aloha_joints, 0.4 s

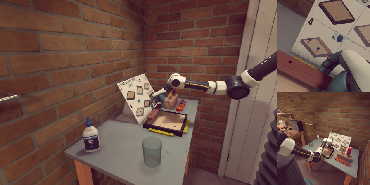R joints 24 27 74 25 -61 17, 566 -437 80, 6 18 -98, 94 -35 0, 35, tips 15 21 124, 24 71 125, 7 71 125, -10 43 56, -22 41 51. Torso joints 434. Base. Camera 578 384 448, 12 -95 -30, -99 -12 -4
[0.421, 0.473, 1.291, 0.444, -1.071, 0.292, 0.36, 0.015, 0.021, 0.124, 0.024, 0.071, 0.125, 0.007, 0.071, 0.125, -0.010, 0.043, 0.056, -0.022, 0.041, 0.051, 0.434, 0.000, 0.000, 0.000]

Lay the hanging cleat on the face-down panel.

[0.427, 0.459, 1.238, 0.447, -1.020, 0.255, 0.21, 0.017, 0.041, 0.119, 0.023, 0.061, 0.123, 0.006, 0.062, 0.122, -0.010, 0.043, 0.055, -0.022, 0.041, 0.051, 0.434, 0.000, 0.000, 0.000]
